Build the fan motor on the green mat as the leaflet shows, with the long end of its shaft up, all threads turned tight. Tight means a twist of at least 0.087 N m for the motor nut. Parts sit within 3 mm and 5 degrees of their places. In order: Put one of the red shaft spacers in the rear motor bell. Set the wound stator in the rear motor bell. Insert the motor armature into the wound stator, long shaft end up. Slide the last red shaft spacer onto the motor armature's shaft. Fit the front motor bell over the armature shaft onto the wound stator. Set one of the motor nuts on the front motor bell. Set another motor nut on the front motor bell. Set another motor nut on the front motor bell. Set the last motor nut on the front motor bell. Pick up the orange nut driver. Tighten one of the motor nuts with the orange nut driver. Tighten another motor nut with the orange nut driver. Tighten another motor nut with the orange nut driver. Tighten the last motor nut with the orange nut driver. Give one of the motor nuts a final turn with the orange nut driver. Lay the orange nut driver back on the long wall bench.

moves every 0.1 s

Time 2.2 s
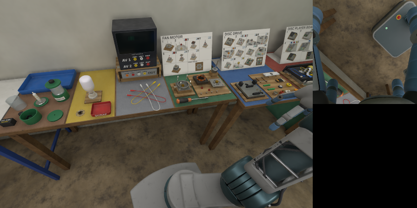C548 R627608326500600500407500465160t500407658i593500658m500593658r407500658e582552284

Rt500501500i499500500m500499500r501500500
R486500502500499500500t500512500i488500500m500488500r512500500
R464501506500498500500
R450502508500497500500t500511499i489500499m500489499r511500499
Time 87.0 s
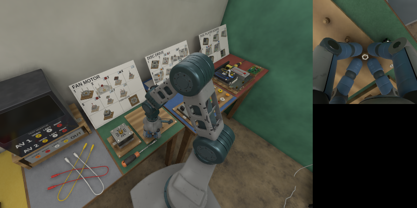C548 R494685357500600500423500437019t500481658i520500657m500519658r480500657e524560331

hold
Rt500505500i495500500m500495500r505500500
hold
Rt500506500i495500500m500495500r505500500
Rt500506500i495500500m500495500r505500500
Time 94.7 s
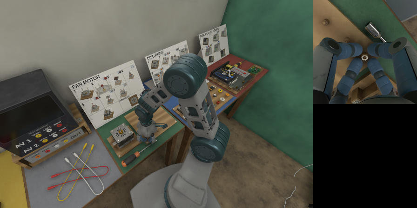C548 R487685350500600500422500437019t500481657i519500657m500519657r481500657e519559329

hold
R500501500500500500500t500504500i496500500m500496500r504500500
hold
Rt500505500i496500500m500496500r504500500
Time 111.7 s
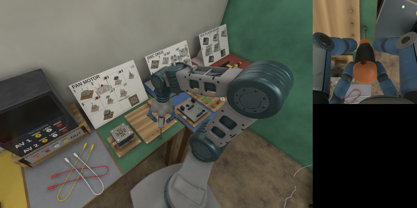C548 R506644352500600500490500401041t500470657i531500657m500530657r470500657e552550305

Rt500504500i496500500m500495500r504500500
Rm500497501
Ri498500501m500498501r501500501
Rt500504501i497500501m500496501r503500501
Rt500504500i496500500m500495500r504500500
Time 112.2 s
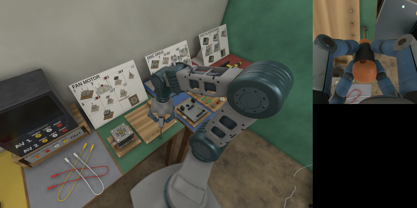C548 R506644352500600500489500401031t500474658i526500657m500525658r475500657e552550305

Rt500499500i496500500m500501500r504500500
Rt500503499i498500499m500496498r502500499
Rt500507497i492500497m500490496r508500497
Rt500511496i487500494m500484493r513500494
Rt500511495i485500493m500483492r515500493
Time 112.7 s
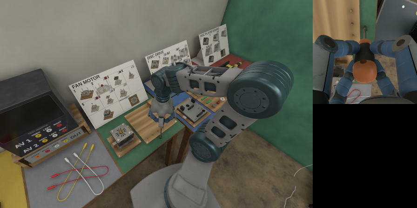C548 R506644352500600500489500401029t500476657i524500657m500523658r477500657e552550305

hold
hold
R500494500t500516492i477500488m500475487r523500488
R500489500t500523488i468500481m500466479r532500480
R499490500i467500480m500465478r533500480
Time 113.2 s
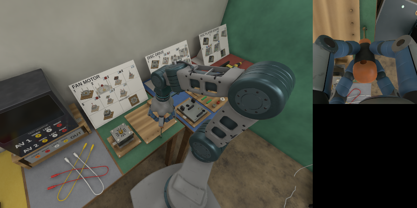C548 R506642352500600500489500401027t500476657i524500657m500523657r478500657e553550304

R497493500500501500500t500523488
R487487498500506500500r532500480
R476479496500511500500
R469475496500514500500
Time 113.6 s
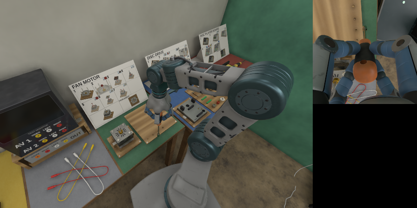C548 R501636352500600500481500402027t500477657i524500657m500523657r478500657e552551305

R468475496500515500500
R469475496499515500500
R470475495499514500500
R469475496500514500500
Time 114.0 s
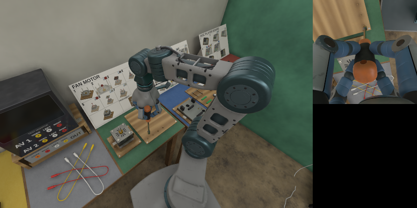C548 R487625350500600500460500408027t500477657i524500657m500523657r478500657e546550309

R469476496500515500500
R468479495500515500500
R466483495500514500500e477497513
R463490495500514500500
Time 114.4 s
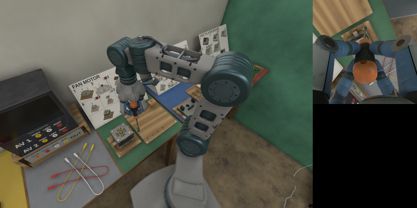C548 R474616348500600500441501419027t500477657i524500657m500523657r478500657e537550314

R465497495500513500500
R477501497500508501500
R492502499500503501500
R501501500
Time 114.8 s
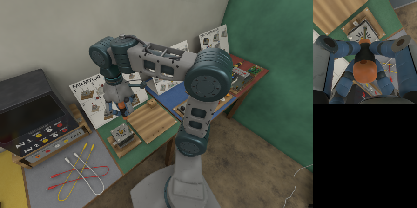C548 R464616347500600500431500428027t500477657i524500657m500523657r478500657e529550317

hold
hold
hold
hold
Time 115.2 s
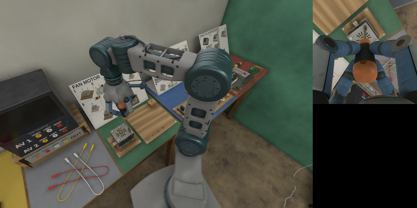C548 R464617347500600500431500427027t500477657i524500657m500523657r478500657e529550317

R501500500
hold
R501499500
hold
hold
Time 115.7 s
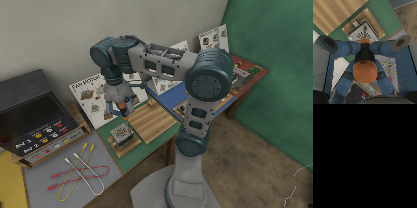C548 R464617347500600500431500427027t500477657i524500657m500523657r478500657e530550317

R500501499
R499502498
R499502498
hold
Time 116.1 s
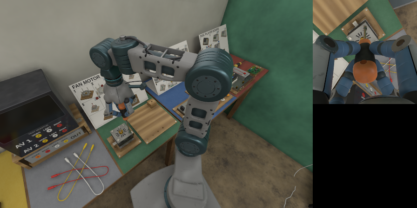C548 R464617346500600500431500427027t500477657i524500657m500523657r478500657e530550317

R500502500
R500503500
hold
hold
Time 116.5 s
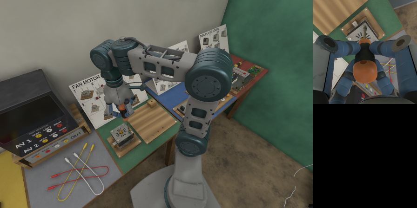C548 R464618346500600500431500427027t500477657i524500657m500523657r478500657e530550317

hold
R500501501500523500500t500519491i472500484m501470483r527500484
R500503501500546500500t500516493i475500487m501474486r524500487
R500503501500555500500t500514494i478500489m501477488r521500489
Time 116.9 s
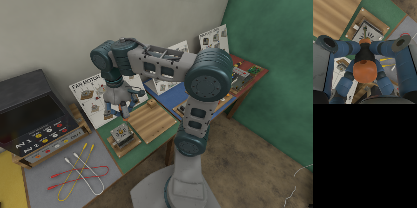C548 R464619347500600500407500463027t500476657i524500657m500523657r478500657e529550317

R500503501500556500500t500513495i480500490m501479489r519500490
R500502501500556500500t500512495i482500491m501480490r517500491
R500501500500556500500t500511496i483500492m501481491r516500492
R501500500500556500500m501482491
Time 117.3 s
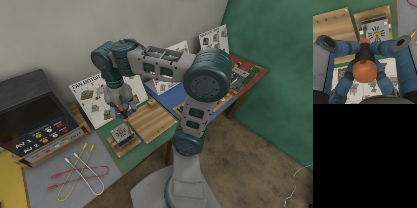C548 R464620347500600500410500543028t500476657i524500657m500523657r477500657e529550317

R500500500500556500500t500510496i484500493m501483492r515500493
R500500500500556500500m501483492
R500500500500556500500i485500493m501483492
R500500500500556500500m501484492r514500493e502500501
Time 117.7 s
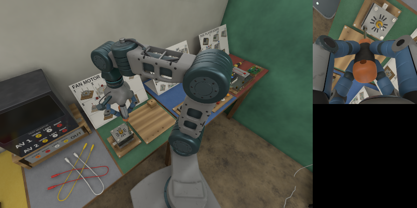C548 R464620347500600500471500596028t500476657i524500657m500523657r477500657e528550316

R500500500500556500500m501484492
R501500500500556500500m501484492
R500500500501556500500m501484492
R500500500501556500500
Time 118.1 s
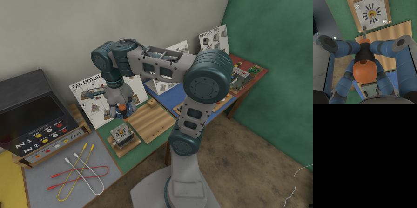C548 R464620347500600500551500586028t500476657i524500657m500523657r477500657e529550316

R500500500500556500500
R500500500500555500500
R500500500500555500500
R500500500500556500500
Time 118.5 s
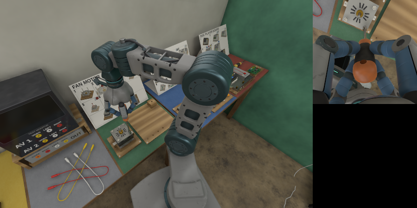C548 R464620347500600500598500522028t500476657i524500657m500523657r477500657e528550314

R500500500500554500500e500500499
R500500500500540500500
R501500500500525500500
R500500500500517500500e495502492
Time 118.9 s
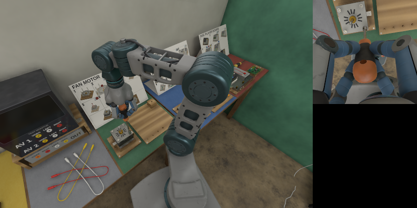C548 R464620347499600500595500469028t500476657i524500657m500523657r477500657e528550314

R499500501500516499500e488504480
R499500500500516499500e481505470
R499500499500516500500e477505466
R500500499501514500500t500506498i490500496m501490496r509500496e479504470
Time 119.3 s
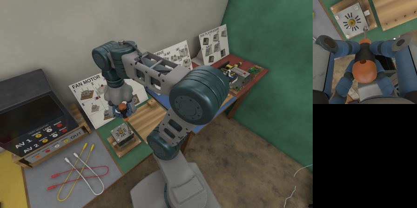C548 R464619347499600499585501448028t500476657i524500657m500523657r477500657e521552303

R501500499501509499500t500501499i498500499m500498499r502500499
Rt500498500i502500500m500502500r499500500
Rt500496500i504500500m500503500r497500500e497500498
R500501500500500500500t500495500i505500500m500506500r495500500
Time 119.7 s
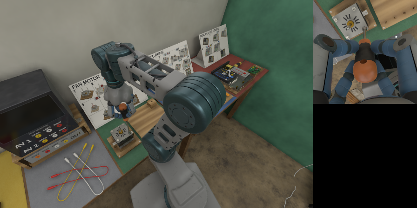C548 R464620347500600500582500443034t500473657i527500657m500526658r475500657e517552298

Rt500495500i505500500m500506500r494500500
Rt500497500i503500500m500504500
Rt500499500i501500500
R500499500500493500500e498500499
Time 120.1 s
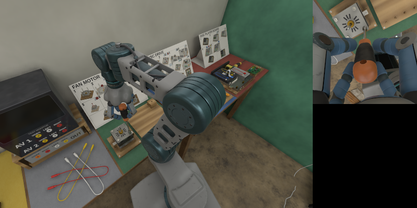C548 R464620347500600500583500444042t500469657i531500657m500530658r470500657e517552298

R500499500500472500500
R500500500500453500500
R500500501500444500500
R500500501500443500500
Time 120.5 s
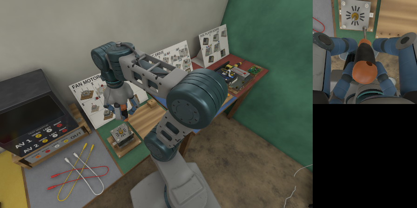C548 R464620347500600500600500509042t500469657i531500657m500530658r469500657e519552301

R500500500500443500500
R500500500500443500500
R500500500500443500500
R500500500499443500500
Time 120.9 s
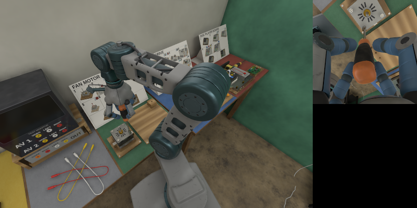C548 R464620347500600500560500580042t500469657i531500657m500530658r469500657e523552305

R501500500499443500500
R501499500500443500500
R500500500500444500500
R499500500500444500500
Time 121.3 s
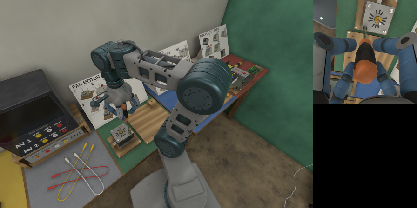C548 R464620347500600500480500598042t500469657i531500657m500530658r469500657e525551309

R500500501500443500500
R500499500500443500500
R500500500499443500500
R500500500499443500500
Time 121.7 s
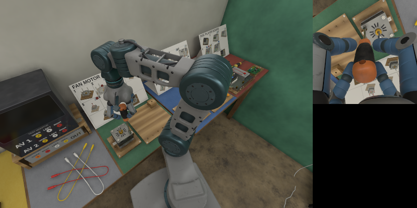C548 R464619347500600500413500550042t500469657i531500657m500530658r469500657e526550312

R500500500500443500500
R500500500500443500500
R500500500500444500500
R500500500500444500500
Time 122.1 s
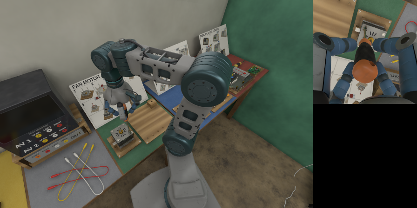C548 R464620347500600500405500469042t500469657i531500657m500530658r469500657e527550313

R500499500500443500500
R500499500500443500500
R500500500500443500500
R500500500500443500500m500499500
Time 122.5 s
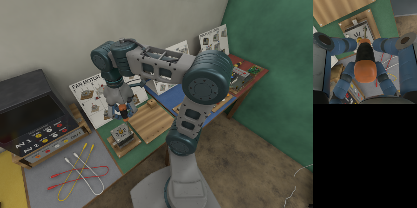C548 R464619347500600500460500408042t500469657i531500657m500530658r469500657e528550315

R500500500500443501500t500504499i495500499m500494498r505500499
R500500500500450501500t500505500i496500500m500495500r504500500
R501500500500471500500i496500500m500495500
R500500500500490500500t500504501i497500501m500497501r503500501
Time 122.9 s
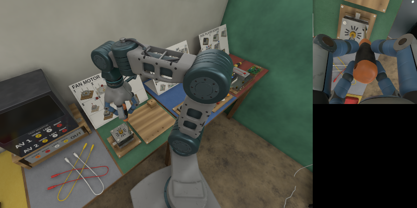C548 R464619347500600500517500401033t500474657i527500657m500525657r473500657e529550316

R500500500t500505500i496500500m500496500r504500500
Rt500505500i496500500m500495500r504500500
Rt500506500i495500500m500495500r505500500
Rt500502499i497500499m500497499r502500499
Rt500505497i492500496m500492496r508500496
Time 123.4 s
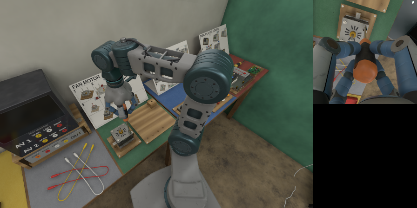C548 R464619347500600500517500401026t500478658i524500658m500523658r476500658e529550316

Rt500508495i486500493m500486492r514500493
R499500500t500510495i485500493m500484492r515500493
R499500500m500485493
hold
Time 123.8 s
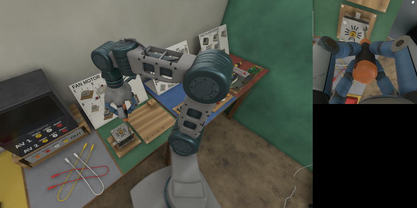C548 R463620347500600500517500401024t500479657i523500657m500522657r477500657e528550316

hold
R500500500500523500500
R500500500500547500500
R500500500500556500500
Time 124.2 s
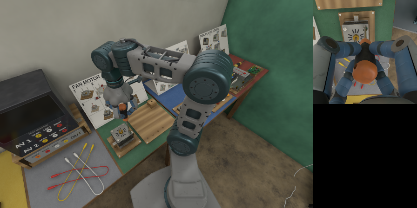C548 R463620347500600500474500404024t500479657i523500657m500522657r477500657e528550315

R500500500500557500500
R500500500500557499500
R500500500500557499500
R500500500500557500500e500500499
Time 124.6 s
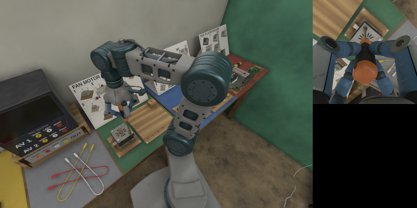C548 R464620347500600500410500455024t500479657i523500657m500522657r477500657e527550314

R500500500500557500500
R500500500500557500500
R499500500500557500500
R500500500500557500500
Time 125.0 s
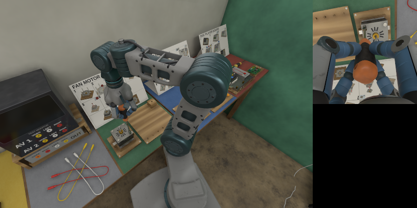C548 R463620347500600500407500537024t500479657i523500657m500522657r477500657e527550313

R501500500500557500500
R500500500500557500500
R500500500500557500500
R500500500500557500500
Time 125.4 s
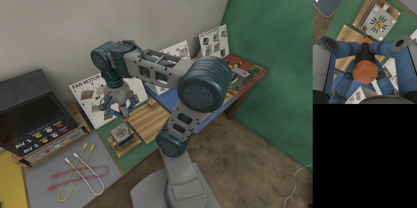C548 R464620347500600500466500594024t500479657i523500657m500522657r477500657e525551310

R500500500500557500500
R500500500500557500500e497501495
R500500500500557500500
R500500500500557500500
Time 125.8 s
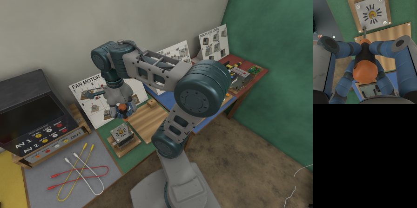C548 R463620347500600500548500588024t500479657i523500657m500522657r477500657e523551307

R500500500500557500500
R500500500500557500500
R500500500501557500500
R500500500500557500500
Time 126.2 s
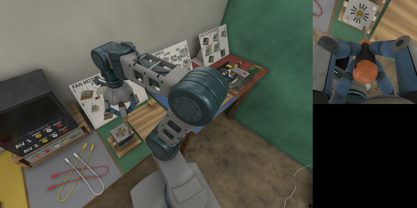C548 R463620347500600500597500522024t500479657i523500657m500522657r477500657e520552302

R500500500500556500500
R500500500500556500500e492501491
R500500500500553499500t500506497i489500495m500489495r511500495
R500500500500534499500t500502499i496500498m500496498r504500498
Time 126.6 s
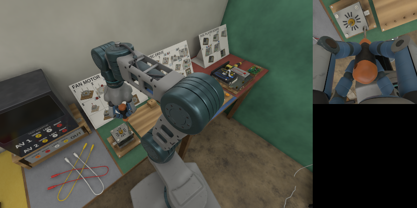C548 R464620347500600500585500448024t500478657i523500657m500522657r477500657e516552298

R500500500500513500500t500499500i501500500m500501500r499500500e495501493
R500500500t500497500i503500500m500503500r497500500
Rt500495500i505500500m500505500r495500500
R500500500500500500500t500492500i507500500m500507500r493500500
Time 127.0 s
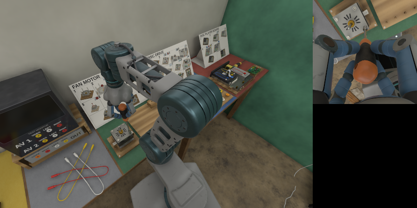C548 R463619347500600500582500443032t500474657i527500657m500526657r473500657e515552296

Rt500494500i505500500r495500500
Ri502500500r498500500
R500500500500496500500
R500500500500477500500e499500499
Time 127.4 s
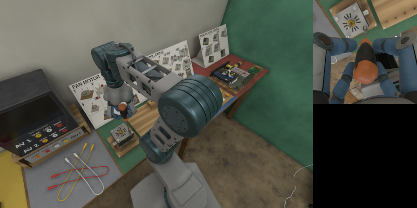C548 R464619347500600500586500448042t500470657i531500657m500531657r469500657e515552296

R500500500500456500500
R500500500500445500500
R500500501500443500500
R500500501500443500500
